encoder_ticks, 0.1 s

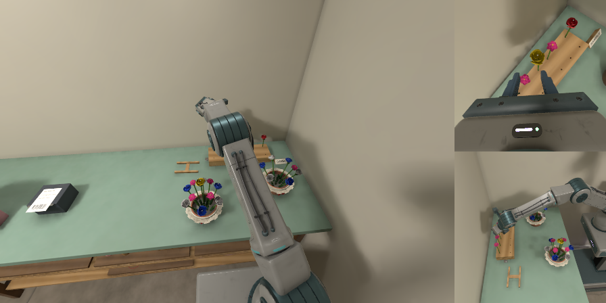R joints -20 52 -10 60 -28 52 75, 792 79 192, 41 -41 -82, -72 -69 -2, 44. Torso joints 518. Base. Camera 8 143 736, 74 -7 -67, -10 -100 0
1824,2645,1932,2729,1732,2645,2905,44,518,0,0,2048

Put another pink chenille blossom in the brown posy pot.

1819,2676,1931,2690,1727,2654,2900,44,518,0,0,2048
